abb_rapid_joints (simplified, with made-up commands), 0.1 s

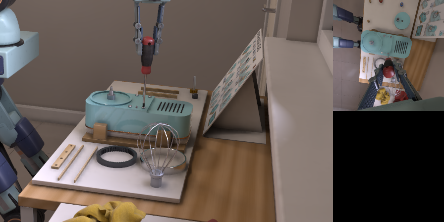R joints -6 24 -31 94 14 65 39, 501 -146 1022, 0 1 -100, 92 38 0, 31. Torso joints 329. Base. Camera 685 -1514 1366, -8 93 -35, 99 11 6
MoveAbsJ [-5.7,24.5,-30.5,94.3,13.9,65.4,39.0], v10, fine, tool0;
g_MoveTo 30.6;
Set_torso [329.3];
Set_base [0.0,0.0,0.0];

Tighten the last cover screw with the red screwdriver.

MoveAbsJ [-7.5,24.8,-32.6,95.1,14.5,64.6,48.4], v100, fine, tool0;
g_MoveTo 21.6;
